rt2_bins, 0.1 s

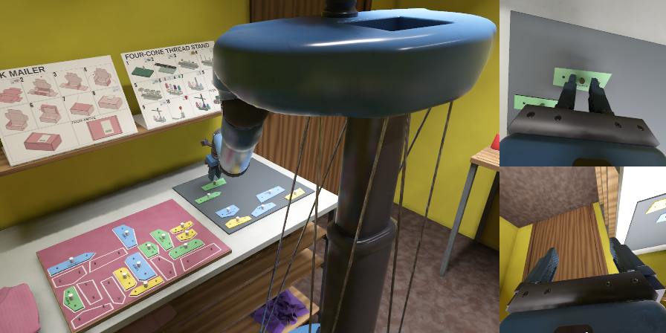R 341 -491 172, 57 0 -82, 0 100 0, 94. L 683 31 58, 35 5 -94, 14 -99 0, 26. Base. Camera -618 621 846, 76 -45 -46, -52 -86 -2

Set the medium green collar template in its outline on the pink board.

0 128 128 128 128 128 128 0 128 128 128 128 128 128 185 128 128 128
